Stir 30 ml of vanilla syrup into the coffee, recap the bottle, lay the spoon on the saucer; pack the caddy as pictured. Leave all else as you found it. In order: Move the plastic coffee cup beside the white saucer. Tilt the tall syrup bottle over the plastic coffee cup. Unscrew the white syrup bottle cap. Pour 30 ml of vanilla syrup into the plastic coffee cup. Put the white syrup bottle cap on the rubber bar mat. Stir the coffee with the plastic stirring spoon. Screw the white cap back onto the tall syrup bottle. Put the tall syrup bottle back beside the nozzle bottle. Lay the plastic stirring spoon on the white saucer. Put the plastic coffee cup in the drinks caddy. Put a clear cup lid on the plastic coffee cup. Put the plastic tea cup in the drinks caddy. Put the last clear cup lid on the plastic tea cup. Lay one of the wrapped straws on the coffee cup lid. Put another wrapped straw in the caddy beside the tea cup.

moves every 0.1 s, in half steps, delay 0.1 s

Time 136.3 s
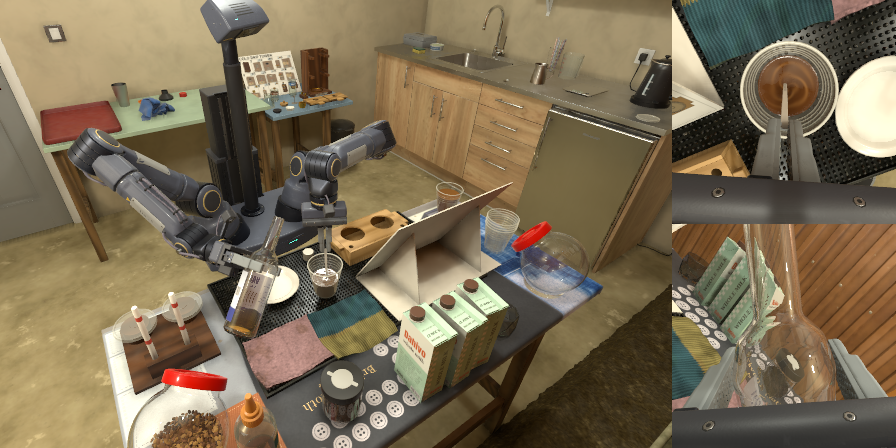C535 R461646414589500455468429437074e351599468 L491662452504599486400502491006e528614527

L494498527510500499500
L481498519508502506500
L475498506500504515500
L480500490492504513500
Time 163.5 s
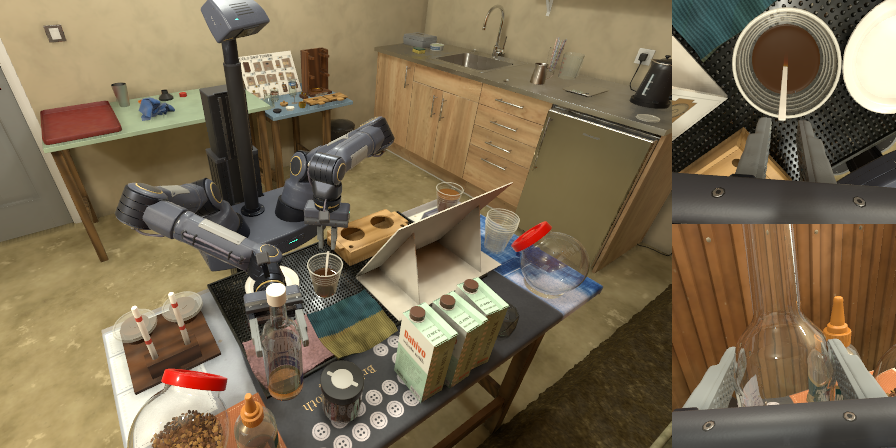C535 R473646362528503404404499472074e385620439 L491663456499600500401499515022e526612526

hold
L501500502
R505498490502500499500 L503508501
R514502472 L504516501
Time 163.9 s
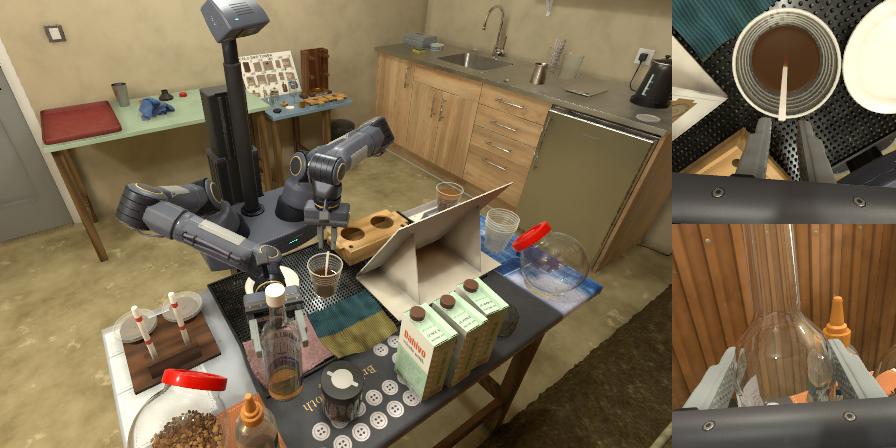C535 R473646361528503404404500472074e385620439 L491663456500600500401500515022e526612526

R523508453502498499500 L502520499500502500500
R528510443 L501520502
R531512438 L501512502
R531512438502498499500 L501504502499500498478
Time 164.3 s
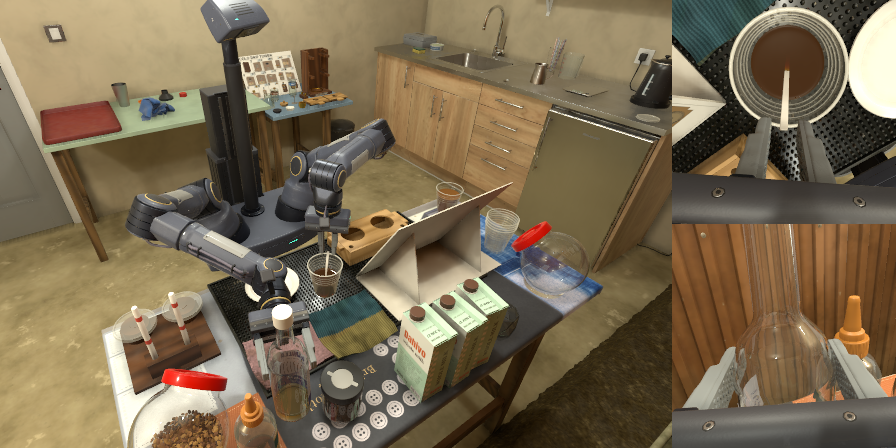C535 R479649348529504404404500471074e393627436 L492668456500600500401500516022e527613526

R526512448
R519514460
R512516479
R505516494
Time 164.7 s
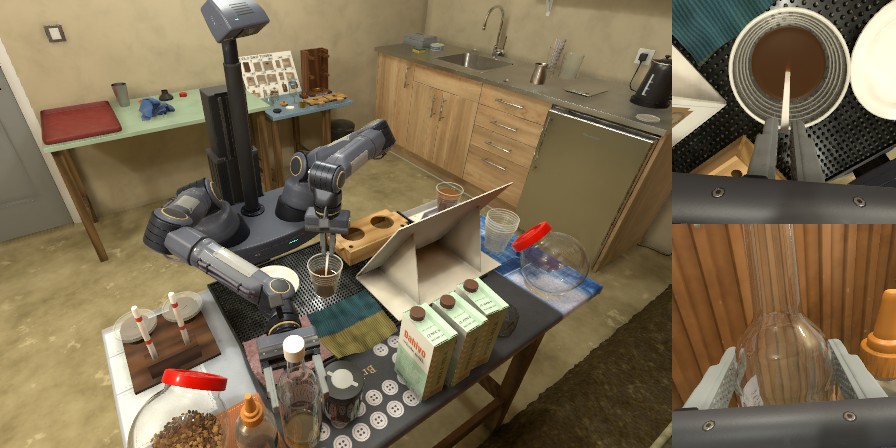C535 R483653339529505404404501471074e399634434 L492668456500600500401500516006e526613526

R501514504
R499508503
R499502503
R501500502500500500512
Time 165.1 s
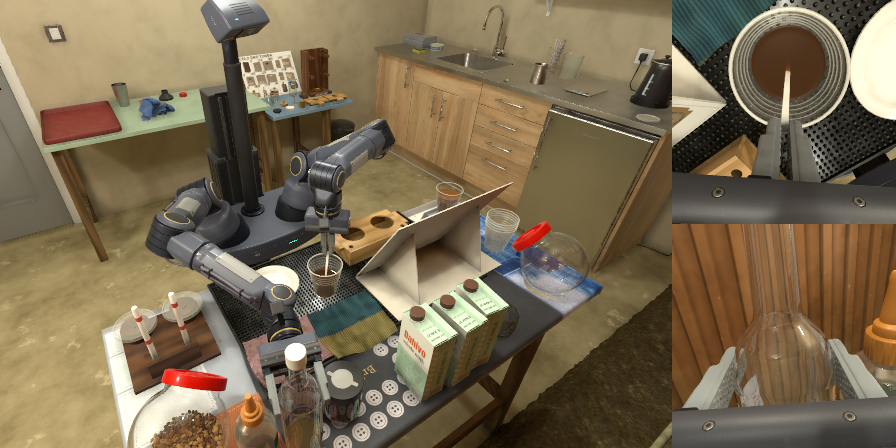C535 R483656339529504405404501471074e400636434 L491668456500600500401500516006e526613526

hold
hold
hold
hold
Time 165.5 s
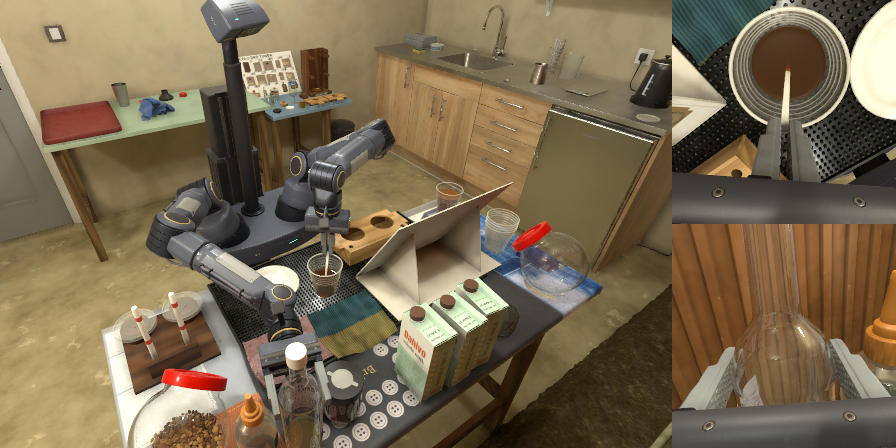C535 R483656339529504404404501471086e400636433 L492668456500600500401500516006e526613526

R499500503
hold
hold
hold
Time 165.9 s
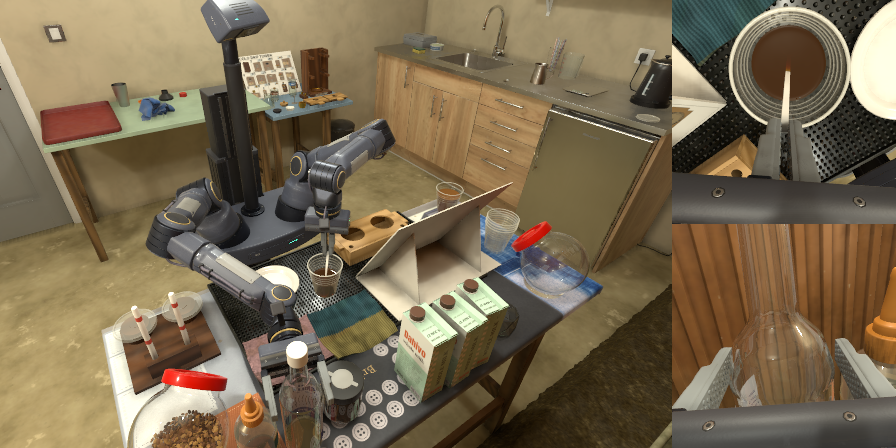C535 R483656339529505405404501471086e400636433 L492668456500600500401500516006e526613526

L499490503
L499480503
L499474503
L501476502
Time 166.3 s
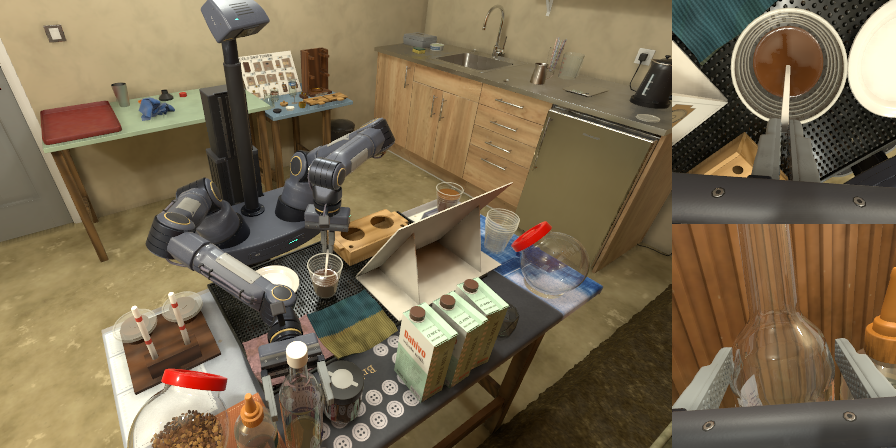C535 R483656339529505405404501471086e400636433 L491664456500600500401500516006e526612526

L501484502
hold
hold
hold
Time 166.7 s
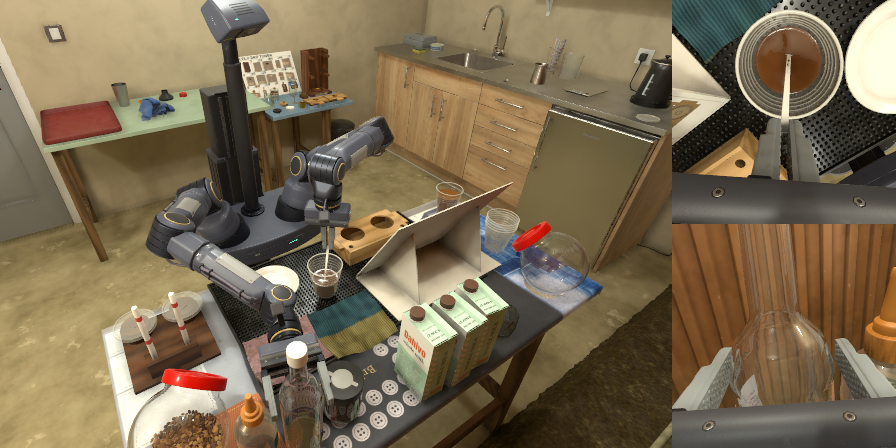C535 R483656339529505405404501471086e400636433 L492663456500600500401500516006e525611526

hold
R491496526 L500488513492500502507
R485494551 L503474522482500504500
R481492565500500500500 L504458532474500504500e527478571
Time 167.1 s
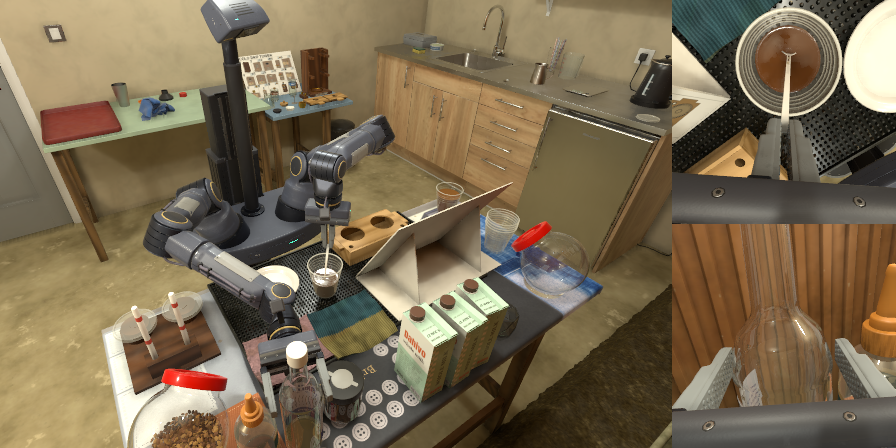C535 R482656344529505405404501471086e396633434 L492660458499600494401500516006e527609531

R478494570 L506450538468500506500
R476494570 L507446542464500507500
R474490571503500501503 L501450542463500508500
R463488570509500503500 L477482528462500506500
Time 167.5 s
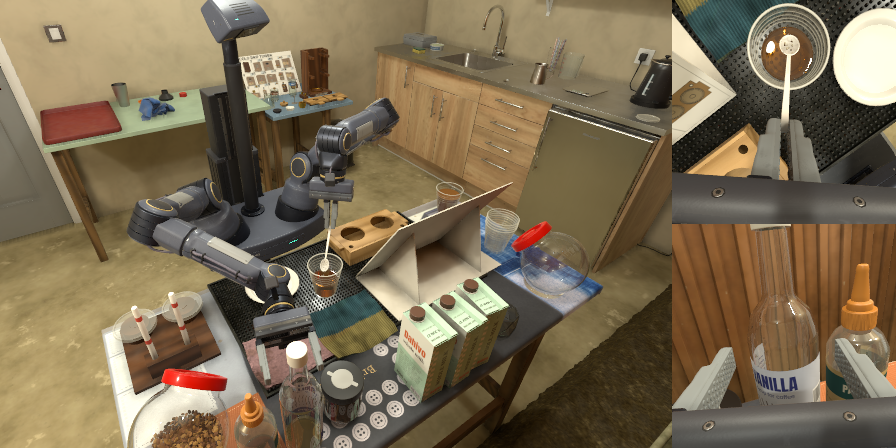C535 R477655358530506405405501470086e389626436 L493650466495595469401500516006e532603553

R450478568516498505507 L450518514464502505500
R428468565528496510500 L427548502468506506500
R412458566538494515505 L415564497469506508500
R407456565543492516500 L417566495471506507500e493496483
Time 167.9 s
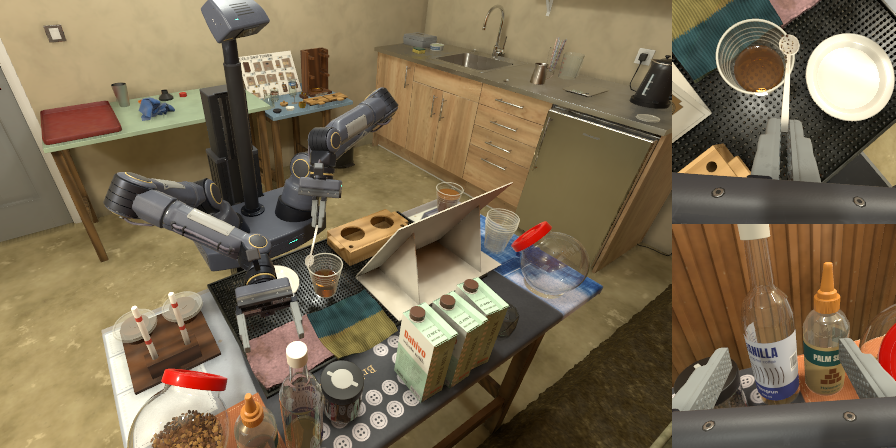C535 R463649372531525408405500468098e374609448 L479658467490584447402500518006e531601561

R413458563541492516500e434408611 L425560494475506506500e487492471
R421460561538494515500e446432601 L431556493477504505500e480490458
R424460558538494513500e455446596 L431558493474504504500e474490445
R431464553533494511500e466458586 L438560496478504505500e475496434
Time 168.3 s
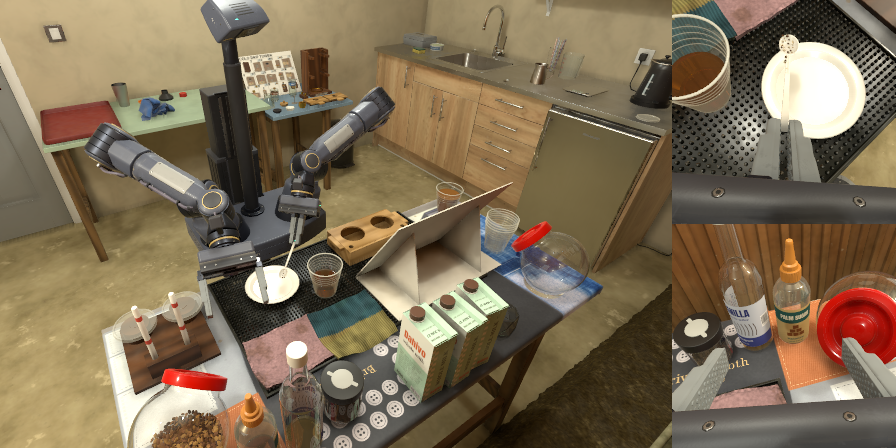C535 R445641385531553421407500463098e362592471 L464671465485572433402500522006e527599552

R447468544526494509503 L458562499487504504500e492518429
R465478530519496507500 L479556498492502502500e511538436
R484488516 L494544500e515540453
L498530501
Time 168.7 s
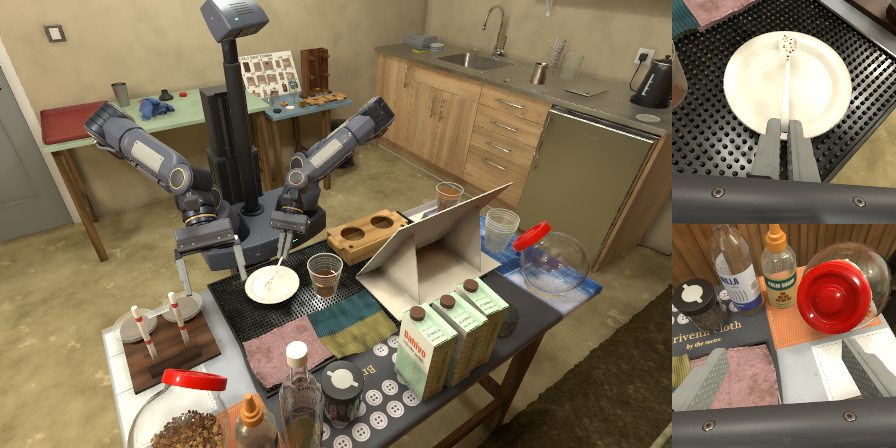C535 R437637391531565430408501460101e359588481 L458683465482567428403499524006e528604540

L501522502
L499516503
hold
L501502502499500498512
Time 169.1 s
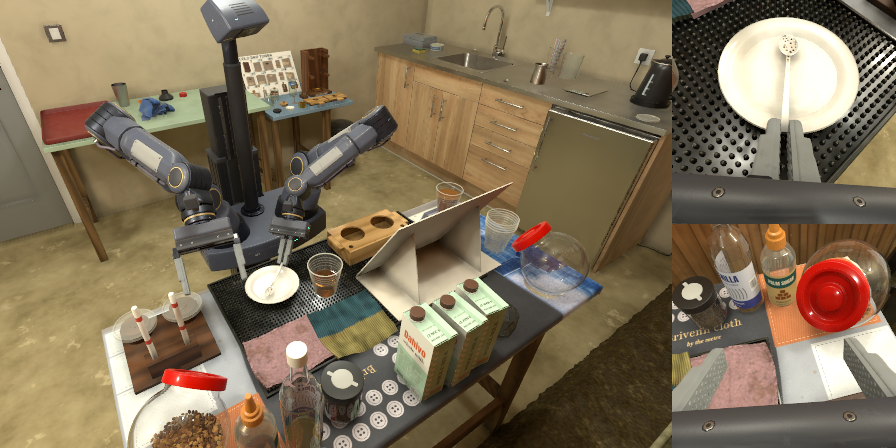C535 R437637391530565430408501461101e359588481 L458687465482567428403499524006e529608536

hold
hold
hold
L499492504
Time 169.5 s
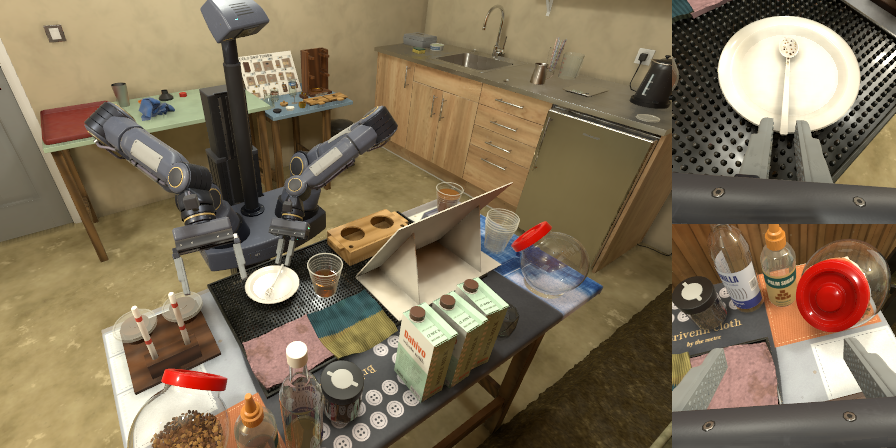C535 R437637391530565430408501461101e359588481 L458687465483567428403500524018e529608536

L503474516
L505454522502500499512
L504430511504500499500
L499412496508500500514e458440574
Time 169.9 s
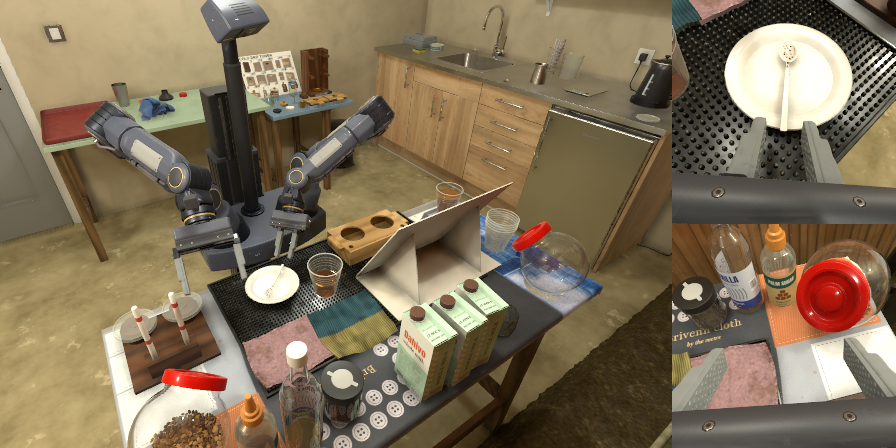C535 R437637391530565430408501461101e359588481 L459678468483569429403500523030e524598547

R499498503 L495404485510500499500e471462553
L493414479510500499506e488486523
L493434483508500498500
L495456491506500498500
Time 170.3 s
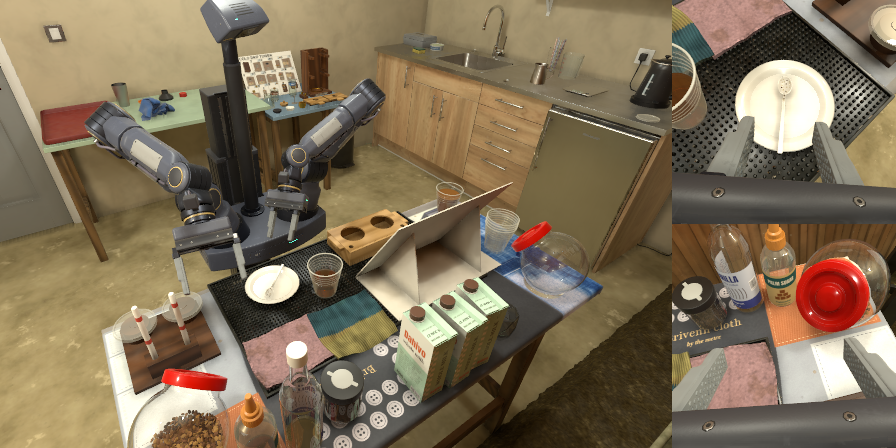C535 R437637391530565430408501461101e359588481 L458660464484573434403500523050e520593554

L497478497
L500494500
hold
hold
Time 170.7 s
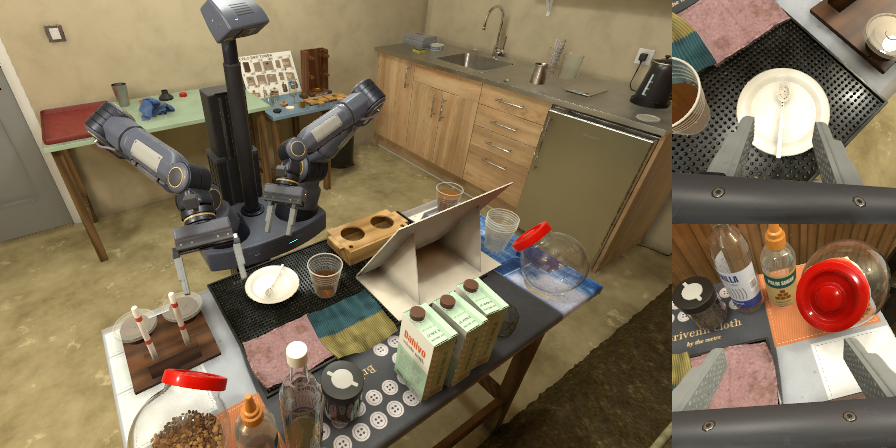C535 R437637391530565430408501461101e359588481 L457657463485574435403500523050e520593554

hold
hold
R499494503 L499494503
R499482503e502482499 L499482503e502484499
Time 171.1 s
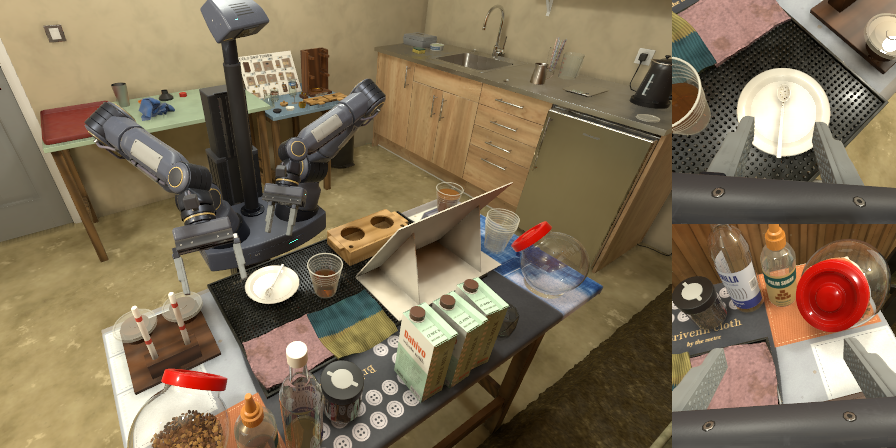C535 R437636391530565430408501461101e359588481 L457657463485574435403500523050e520593554

R499464503e501466497 L501466502e502466499
R501450504e499456498 L501452502e503458501
R499446503e500456500 L501446502e501458504
R501450502e502458499 L501452502e501458502
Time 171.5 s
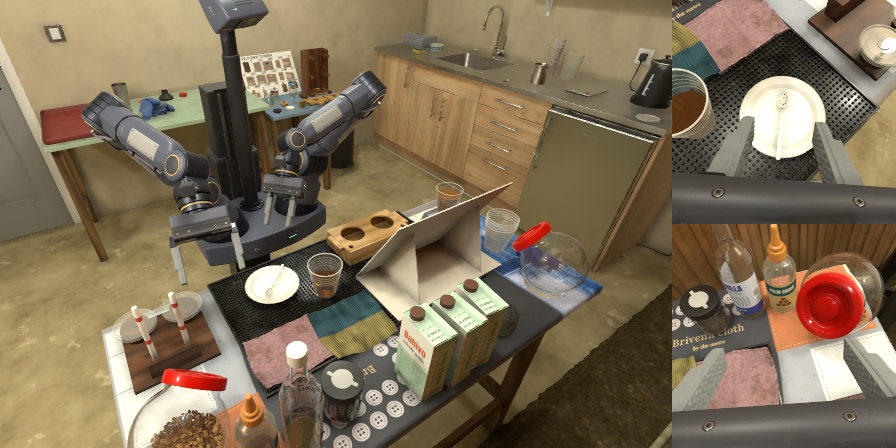C535 R437627391530565430408501461101e359580482 L457648463484574435403500523050e520585554

R501456502e501458497 L501456502e500458500
R501460502e499460498 L499460503e501460497
R499468503e499460496 L499468503e501460496
R499482503e499474496 L499482503e501474496
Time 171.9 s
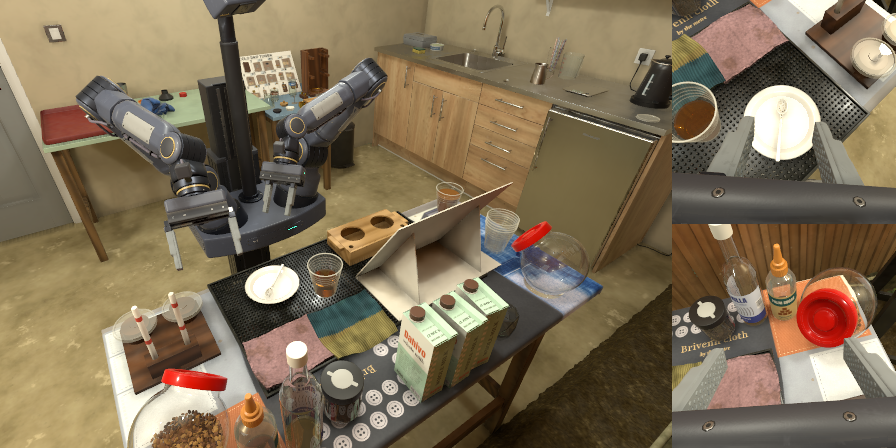C535 R437619391530565430408501461101e359571481 L457640463485574435403500523050e520576554

Le501490497
hold
hold
L501498502
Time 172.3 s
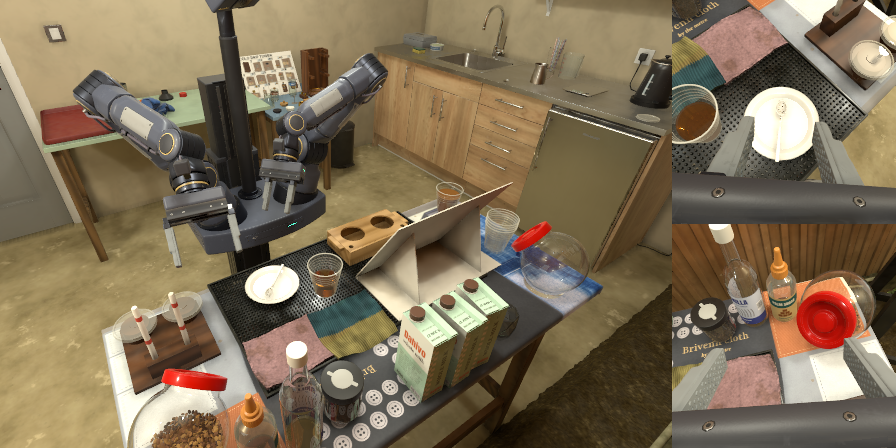C535 R437618391530565430408501461101e359570481 L457639463484574435403500523050e521575554

hold
B494505500
B482514499
B470523498
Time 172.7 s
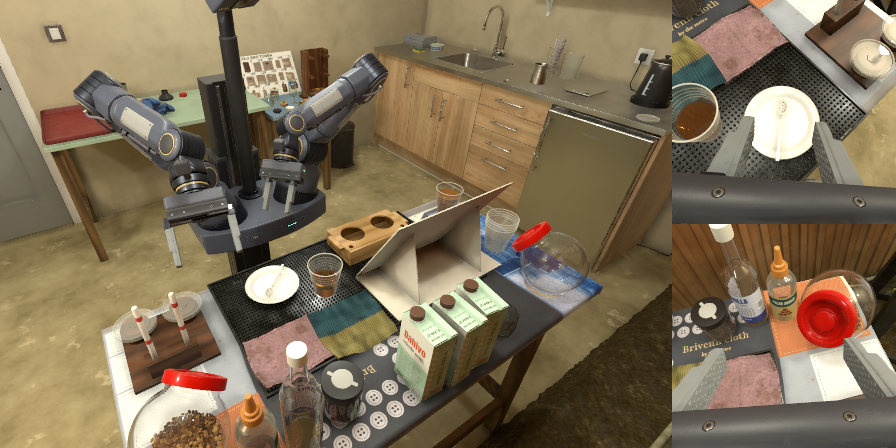C535 R437619394530565430408501461101e359570486 L457639466484574435403500523050e521575558

B461529497
B458532497
B462529498
B469524498
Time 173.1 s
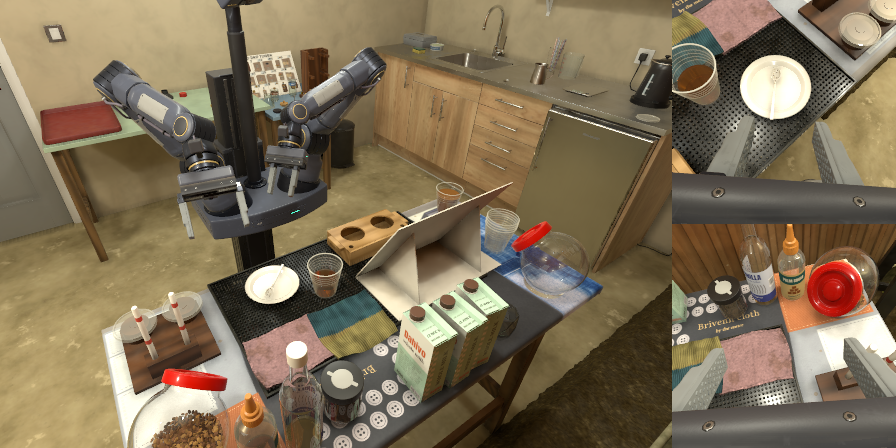C535 R437618417530565430408501461101e360570507 L458639488484574435403500524050e522575578

B481515499
hold
hold
hold
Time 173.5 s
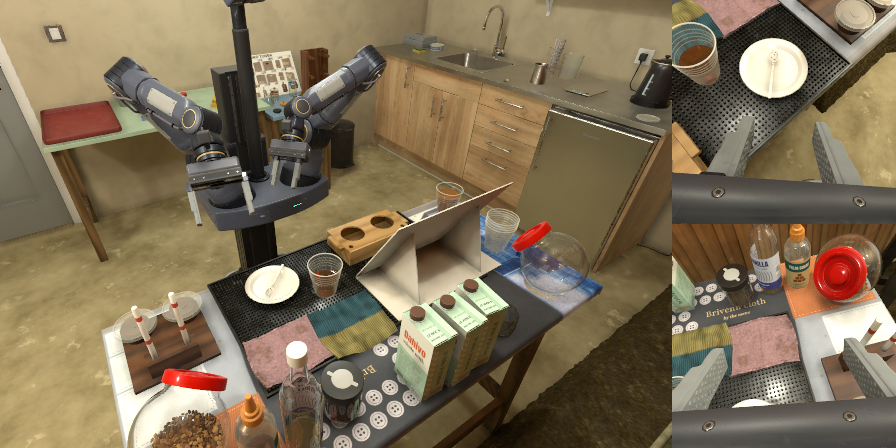C535 R438618422530565430408501462101e360570513 L459639494484574435403500524050e523575584

hold
R500496506
hold
hold
